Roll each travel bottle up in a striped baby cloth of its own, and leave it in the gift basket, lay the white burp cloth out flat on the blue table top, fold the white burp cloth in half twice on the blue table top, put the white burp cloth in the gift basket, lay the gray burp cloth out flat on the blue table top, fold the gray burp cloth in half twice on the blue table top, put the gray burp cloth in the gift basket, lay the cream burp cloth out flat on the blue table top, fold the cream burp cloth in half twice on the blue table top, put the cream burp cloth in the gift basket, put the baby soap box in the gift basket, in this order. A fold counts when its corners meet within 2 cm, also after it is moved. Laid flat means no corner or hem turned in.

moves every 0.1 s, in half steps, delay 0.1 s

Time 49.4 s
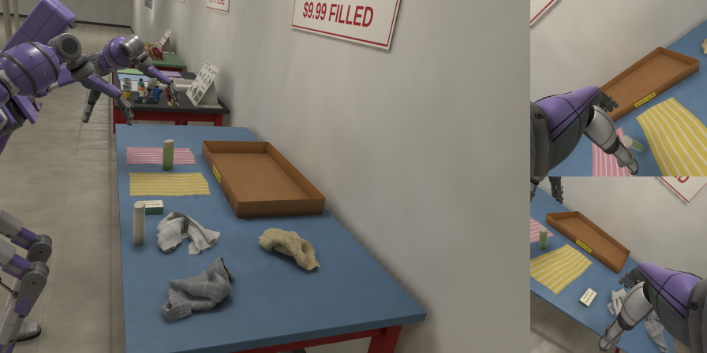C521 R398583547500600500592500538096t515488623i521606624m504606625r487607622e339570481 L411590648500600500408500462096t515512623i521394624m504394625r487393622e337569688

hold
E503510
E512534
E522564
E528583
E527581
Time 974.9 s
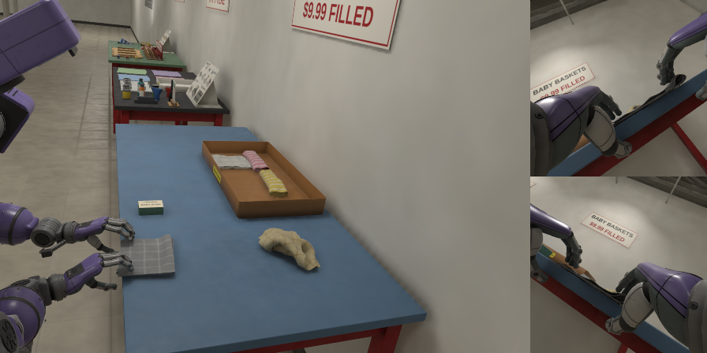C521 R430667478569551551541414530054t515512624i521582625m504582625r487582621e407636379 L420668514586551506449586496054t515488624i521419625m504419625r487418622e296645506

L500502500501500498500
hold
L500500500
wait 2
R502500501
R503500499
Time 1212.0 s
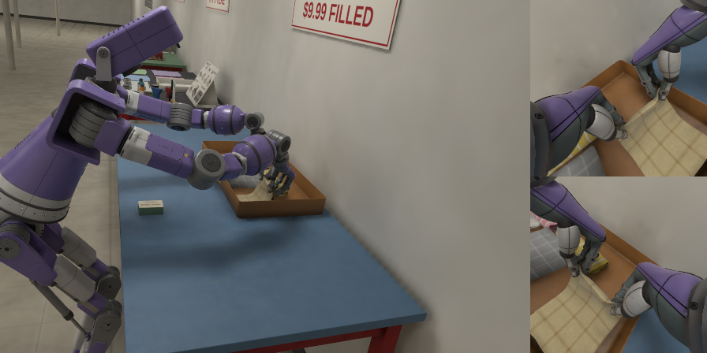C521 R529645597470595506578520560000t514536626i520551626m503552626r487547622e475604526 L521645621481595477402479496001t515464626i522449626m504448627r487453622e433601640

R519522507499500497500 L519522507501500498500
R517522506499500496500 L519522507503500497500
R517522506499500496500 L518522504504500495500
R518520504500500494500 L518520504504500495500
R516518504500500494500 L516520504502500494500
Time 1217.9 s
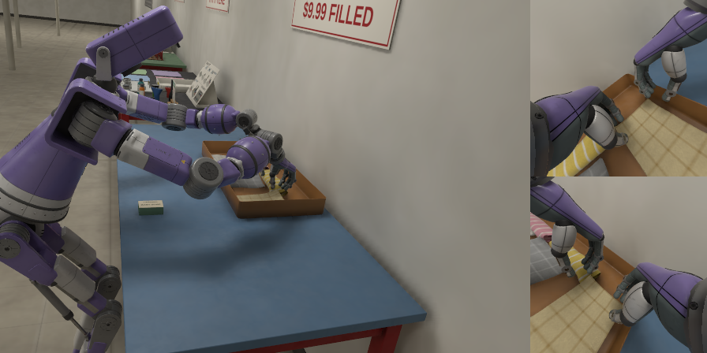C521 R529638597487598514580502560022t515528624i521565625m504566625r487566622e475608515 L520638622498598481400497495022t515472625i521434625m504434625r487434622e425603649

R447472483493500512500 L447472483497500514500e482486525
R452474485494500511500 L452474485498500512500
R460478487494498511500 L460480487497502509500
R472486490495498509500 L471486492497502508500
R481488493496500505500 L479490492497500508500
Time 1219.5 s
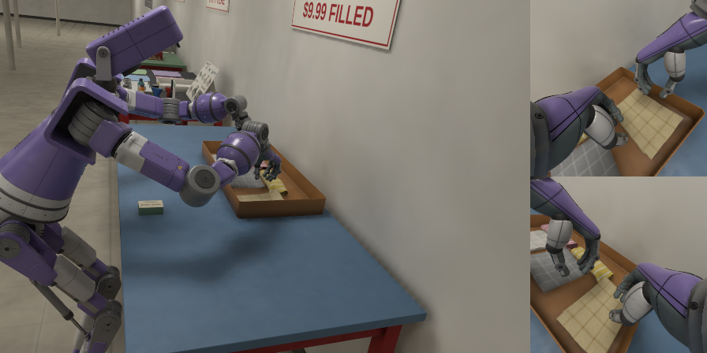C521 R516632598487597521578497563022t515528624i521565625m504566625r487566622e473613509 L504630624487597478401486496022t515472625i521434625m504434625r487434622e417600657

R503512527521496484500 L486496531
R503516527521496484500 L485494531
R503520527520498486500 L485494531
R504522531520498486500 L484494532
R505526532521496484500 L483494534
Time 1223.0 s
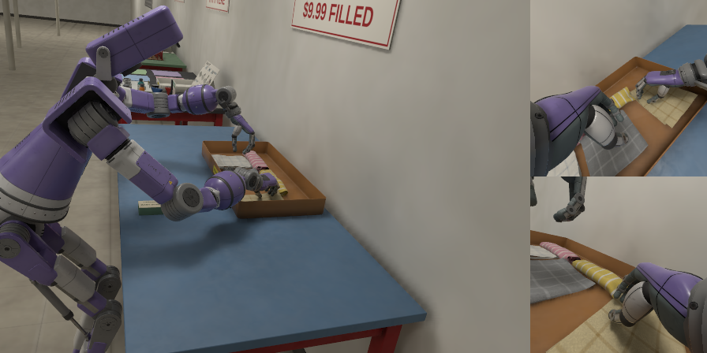C521 R521659621508585552569458559023t516528624i521565625m504566625r487566622e461629518 L492628646487597478401486496022t515472625i521434625m504434625r487434622e404599667

R504502501t499500500
R504502501
R504500501
R504500501
R504500501
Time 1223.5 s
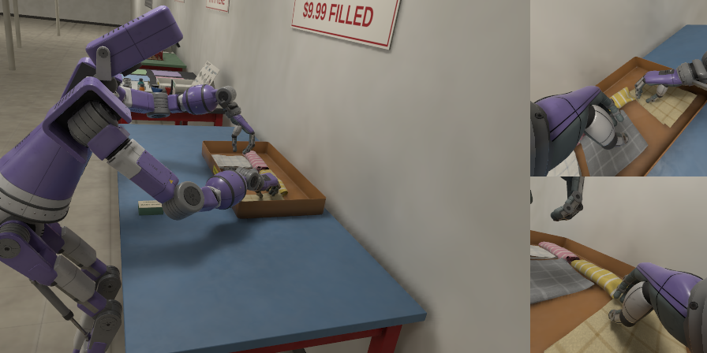C521 R522659621508585552569458559023t515528624i521565625m504566625r487566622e461628519 L492628646487597478401486496022t515472625i521434625m504434625r487434622e404599667

R504502501
R504502501
hold
R502500501
hold
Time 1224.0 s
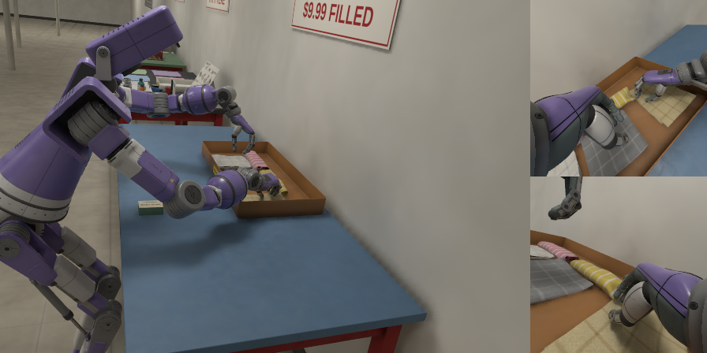C521 R523659622508585551569458559023t515528624i521565625m504566625r487566622e462628520 L492628646487597478401486496022t515472625i521434625m504434625r487434622e404599667

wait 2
R500494500
R500488500
R498480499
R496476499t500497500i500504500m500503500r500503500
R494480498498502499500t500495500i500505500m500505500r500504500
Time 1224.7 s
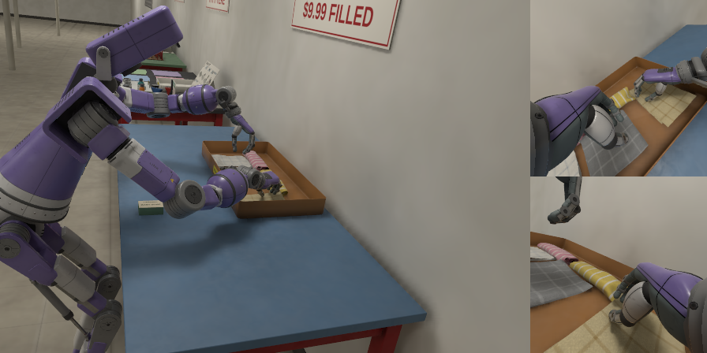C521 R523656621508585552569458559023t515528624i521565625m504566625r487567622e462627519 L492628646487597478401486496022t515472625i521434625m504434625r487434622e404599667

R492488499496504501500t500497500i500503500m500503500r500503500
R487492500490508503500t500494500i500506500m500506500r500506500
R485494499488512504500t500497500i500503500m500503500r500503500
R485494499485514505500t500493500i500507500m500507500r500507500
R486494497485516505500t500498500i500502500m500502500r500502500
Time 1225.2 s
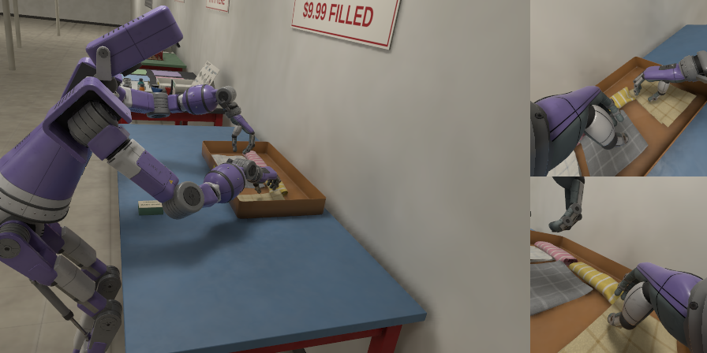C521 R520653621509589545574464557037t515521624i521573625m504573625r487573622e460629521 L492628646487597478401486496022t515472625i521434625m504434625r487434622e404599667

R487494500483516505500t501493500i500506500m500506500r500507500
R485498499483516506500t501498500i500502500m500502500r500502500
R485496499485516505500t500493500i500507500m500507500r500507500
R485496499483516505500t500498500i500502500m500502500r500501500
R485498501483516505500t500493500i500506500m500506500r500506500
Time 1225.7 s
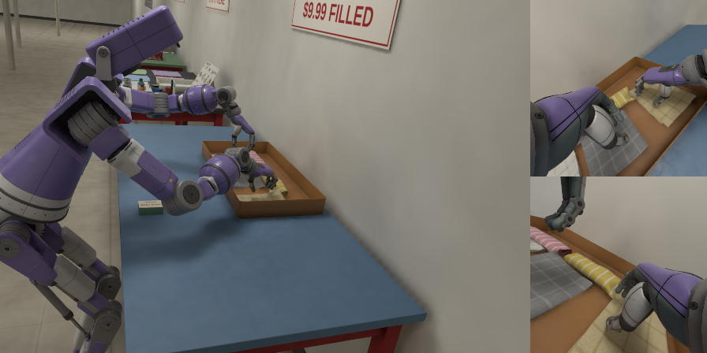C521 R516653620510595530583475549052t515513624i521581625m504581625r487581622e459629526 L492628646487597478401486496022t515472625i521434625m504434625r487434622e404599667

R485498501483516506500t500498500i500501500m500502500r500502500
R484500498485514507500t500493500i500506500m500506500r500507500e504486525
R484500498483514505500t500498500i500502500m500502500r500502500
R483502500483514505500t500494500i500507500m500506500r500506500 L500500500
R480506501483516506500t500498500i500502500m500502500r500502500
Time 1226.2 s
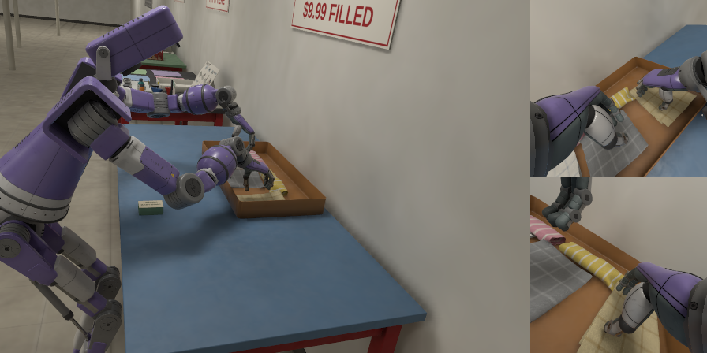C521 R511653619508599513591487539065t515507624i521587625m504587625r487588622e459626533 L492627646487597478401486496022t515472625i521434625m504434625r487434622e404599667

R480510501483516506500t500493500i500507500m500507500r500506500
R478514501485514505500t500498500i500502500m500502500r500502500e499488525
R483520500490510503500t500493500i500506500m500507500r500507500e505490510
R490524498t500493500i500507500m500507500r500507500e504496499 Le499494504
R496520499i500506500e504498495
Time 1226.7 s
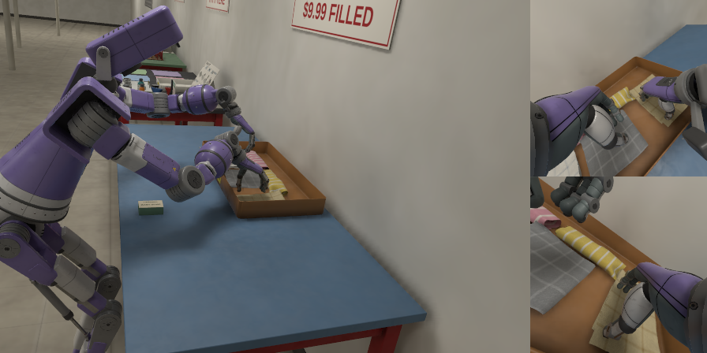C521 R507657618505600502595494530083t515498624i521596625m503596626r487597622e459624538 L492628646487597478401486496022t515472625i521434625m504434625r487434622e404598667

R496516499499500502500e504498495
R498508499e505498498
hold
hold
R500500500
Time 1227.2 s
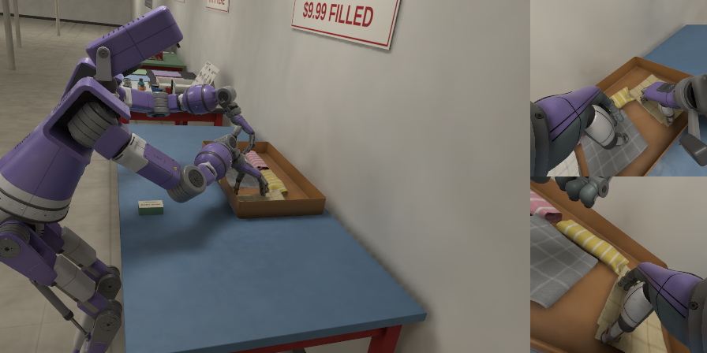C521 R506659618505600502595495530088t515495624i521599625m503598626r487599622e460623538 L492627646487597478401486496022t515472625i521434625m504434625r487434622e403598667

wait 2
R500502500
R502506501
R502506501
R502506501
hold
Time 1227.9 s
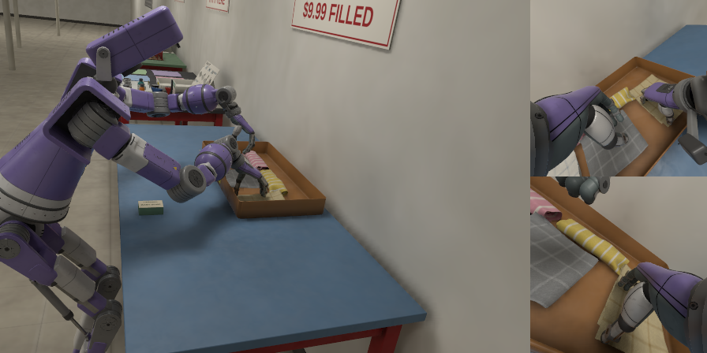C521 R507660618505600502595495530088t515495624i521599625m503598626r487599622e459624538 L492627646487597478401486496022t515472625i521434625m504434625r487434622e403598667

hold
R500502500
hold
R500502500
R500502500
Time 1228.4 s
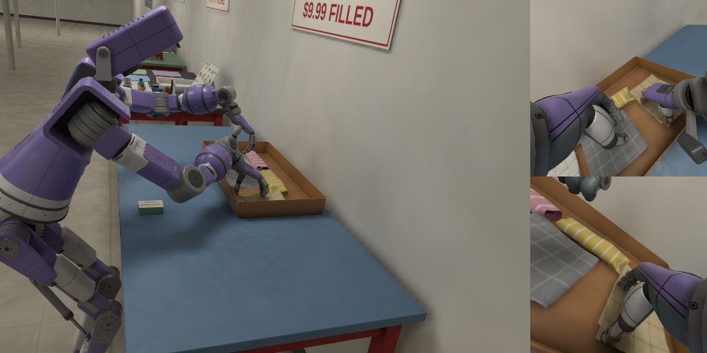C521 R507661618505600502595495530088t515495624i521599625m503598626r487599622e459624538 L492627646487597478401486496022t515472625i521434625m504434625r487434622e403598667

R500504500
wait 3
R500502500
R500504500499500502500
Rt501500500
R502504501499500504500
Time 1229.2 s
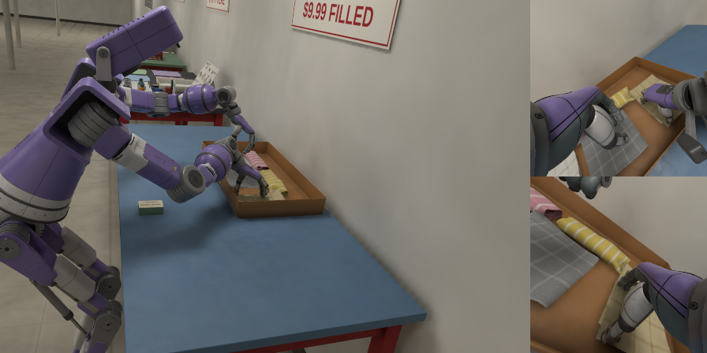C521 R507661618504600501595496530088t515495624i521599625m503599626r487599622e459624538 L492627646487597478401486496022t515472625i521434625m504434625r487434622e403598667

hold
R500504500
Rm501500500
hold
R500504500
hold
Ri499500500
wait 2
R500506500t500503501i500498501r501496500
R502504501t500510501i500494501m500497500r501495500
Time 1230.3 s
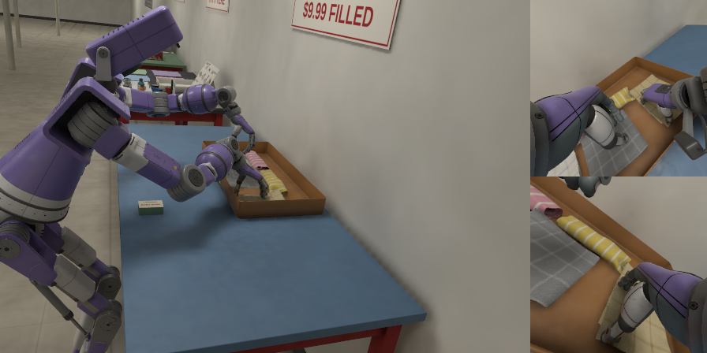C521 R507661618502600501595498530089t515495624i521599625m504599625r487599622e459623539 L492627646487597478401486496022t515472625i521434625m504434625r487434622e403598667

R504504501t501517502i500491501m500495500
R506506502t501518501i500490501m500495500
Rt501515500i500491500m500496500r500497500
R502506501t501511499i500493500m500496500r500496500
Rt500506499i500494500m500496500r500494500
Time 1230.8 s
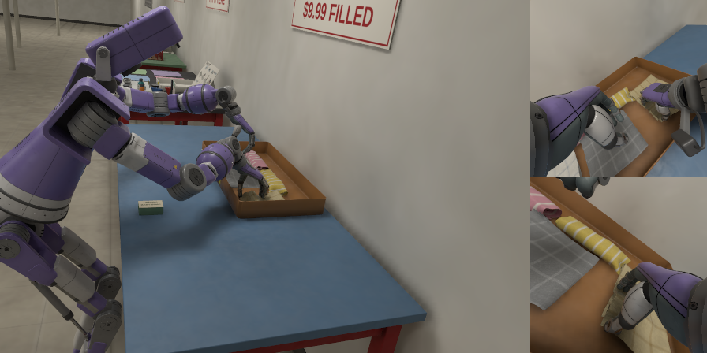C521 R508661619502600501595497530060t515515625i521588626m504592625r488592622e459623539 L492627646487597478401486496022t515472625i521434625m504434625r487434622e403598667

R500504500i500494500m500494500r500492500
Rt500500499i500494499m500493499r500491500
Rt500499499r500492500
Ri500496500m500496500r500494500
Ri500496500m500497501r500495500
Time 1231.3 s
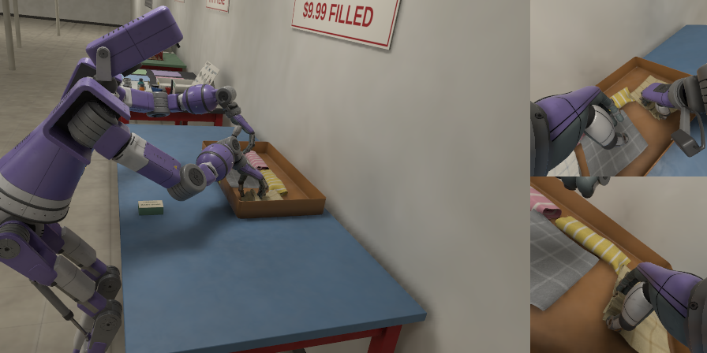C521 R508661619503600501595497530052t515516624i521583625m504584625r488580622e459623539 L492627646487597478401486496022t515472625i521434625m504434625r487434622e403598667

Rt500499500i500497500
Rm500498500
Ri500498500m500498500r500498500
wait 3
R498504499t500498500i501500500m500501500r499501500
R496504499t499492501i501506500m500506500r499509500
R494504498t500485501i500513500m500512500r500517500
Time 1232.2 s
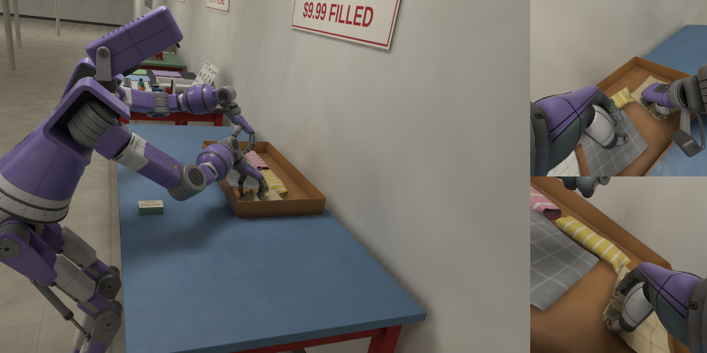C521 R508661619503600501595497530052t515514624i521581625m504582625r487576622e459623539 L492627646487597478401486496022t515472625i521434625m504434625r487434622e403598667

R494504498t500485500i500514500m500513500r500518500
R494504498t500488499i500511500m500510500r500512499
Rt500491499i500507500m500506500
R496504499i500504499m500504499
R494504498
